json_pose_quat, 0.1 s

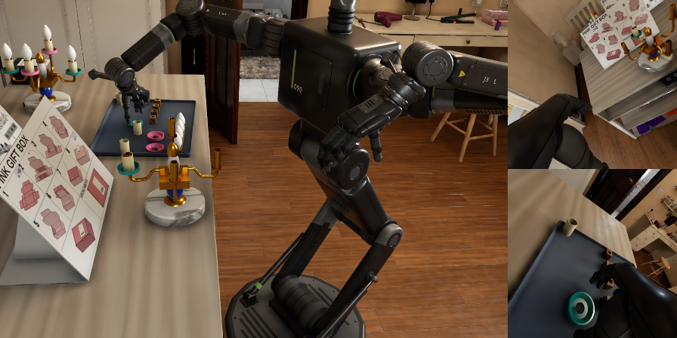R 343 -587 906, -1 0 -100, -69 -72 0, 76, tips 15 1 124, 23 92 125, 6 93 125, -10 40 66, -21 40 59. L 235 340 1184, 1 0 -100, -94 34 -1, 96, tips 15 12 123, 21 -106 124, 4 -106 125, -13 -107 122, -28 -104 102. Base. Camera 857 911 1652, -48 -70 -52, -84 54 5
{"right": {"position": [0.343, -0.587, 0.906], "rotation": [0.000, 0.928, -0.373, -0.004], "gripper": 0.076, "thumb": [0.015, 0.001, 0.124], "index": [0.023, 0.092, 0.125], "middle": [0.006, 0.093, 0.125], "ring": [-0.010, 0.040, 0.066], "little": [-0.021, 0.040, 0.059]}, "left": {"position": [0.235, 0.340, 1.184], "rotation": [0.002, -0.577, 0.817, -0.002], "gripper": 0.096, "thumb": [0.015, 0.012, 0.123], "index": [0.021, -0.106, 0.124], "middle": [0.004, -0.106, 0.125], "ring": [-0.013, -0.107, 0.122], "little": [-0.028, -0.104, 0.102]}, "base": [0.000, 0.000, 0.000]}

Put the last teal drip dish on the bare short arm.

{"right": {"position": [0.344, -0.588, 0.885], "rotation": [-0.001, 0.928, -0.373, 0.001], "gripper": 0.077, "middle": [0.007, 0.093, 0.125]}, "left": {"position": [0.236, 0.340, 1.184]}}
